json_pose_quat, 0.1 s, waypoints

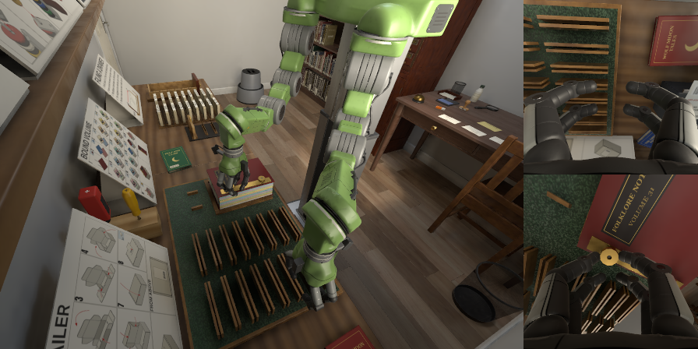R 479 159 118, 0 0 -100, -87 -50 0, 24, tips 18 -22 146, 18 19 147, -18 15 147, -18 -16 146. L 437 546 142, 0 1 -100, -1 100 1, 36, tips 18 27 131, 18 -26 131, -18 -26 130, -18 26 131. Base. Camera 655 717 695, -33 -67 -66, -91 40 5
{"right": {"position": [0.479, 0.159, 0.118], "rotation": [0.000, 0.865, -0.501, 0.000], "gripper": 0.024, "thumb": [0.018, -0.022, 0.146], "index": [0.018, 0.019, 0.147], "middle": [-0.018, 0.015, 0.147], "ring": [-0.018, -0.016, 0.146]}, "left": {"position": [0.437, 0.546, 0.142], "rotation": [0.002, 0.003, -1.000, -0.007], "gripper": 0.036, "thumb": [0.018, 0.027, 0.131], "index": [0.018, -0.026, 0.131], "middle": [-0.018, -0.026, 0.130], "ring": [-0.018, 0.026, 0.131]}, "base": [0.000, 0.000, 0.000]}

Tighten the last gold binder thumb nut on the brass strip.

{"right": {"rotation": [0.000, 0.863, -0.504, 0.000], "gripper": 0.005, "thumb": [0.018, 0.005, 0.134], "index": [0.018, -0.017, 0.127], "middle": [-0.018, -0.019, 0.127], "ring": [-0.018, 0.019, 0.127]}, "left": {"position": [0.436, 0.545, 0.142], "rotation": [0.002, 0.002, -1.000, -0.001], "thumb": [0.018, 0.026, 0.131], "index": [0.018, -0.027, 0.131]}}
